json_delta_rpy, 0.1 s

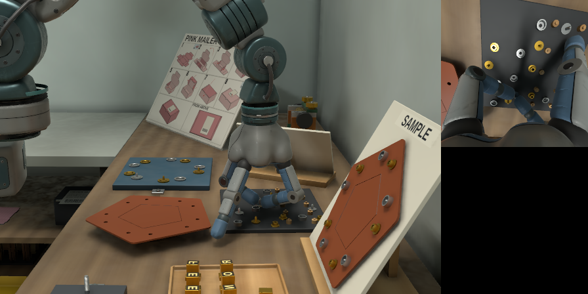R 520 -226 14, 3 1 -100, 47 -88 0, 6, tips 0 -12 127, 119 0 143, 0 13 128, -120 0 142. Base. Camera 81 -976 358, 42 87 -26, 90 -44 0

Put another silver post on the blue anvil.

{"arm": {"position": {"x": -9.0, "y": 12.7, "z": 14.8}, "rotation": {"roll": 0.0, "pitch": -0.2, "yaw": -0.8}, "grip": 0.02, "thumb": {"thumb_x": 0.0, "thumb_y": 0.0, "thumb_z": 1.0}, "index": {"index_x": -2.1, "index_y": 0.0, "index_z": 1.4}}}
